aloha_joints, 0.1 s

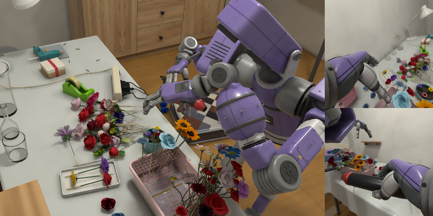R joints -12 -1 92 126 123 -99 -31, 118 -353 859, 34 56 -75, 93 -7 37, 40, tips 14 18 124, 21 74 125, 4 73 125, -13 70 122. L joints 117 7 -54 114 61 -88 56, 424 -161 1052, 0 -30 -95, -73 66 -21, 96, tips 15 12 123, 21 -106 124, 4 -106 125, -13 -107 122. Torso joints 303. Base. Camera 1058 392 1737, -58 -52 -63, -70 71 6
[2.038, 0.125, -0.942, 1.988, 1.063, -1.542, 0.982, 1.00, 0.015, 0.012, 0.123, 0.021, -0.106, 0.124, 0.004, -0.106, 0.125, -0.013, -0.107, 0.122, -0.214, -0.015, 1.603, 2.207, 2.139, -1.730, -0.534, 0.42, 0.014, 0.018, 0.124, 0.021, 0.074, 0.125, 0.004, 0.073, 0.125, -0.013, 0.070, 0.122, 0.303, 0.000, 0.000, 0.000]

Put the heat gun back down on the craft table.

[2.035, 0.127, -0.943, 1.990, 1.061, -1.541, 0.982, 1.00, 0.015, 0.012, 0.123, 0.021, -0.106, 0.124, 0.004, -0.106, 0.125, -0.013, -0.107, 0.122, -0.277, -0.040, 1.396, 2.207, 2.029, -1.593, -0.562, 0.27, 0.016, 0.051, 0.114, 0.020, 0.055, 0.121, 0.004, 0.066, 0.123, -0.012, 0.067, 0.121, 0.303, 0.000, 0.000, 0.000]
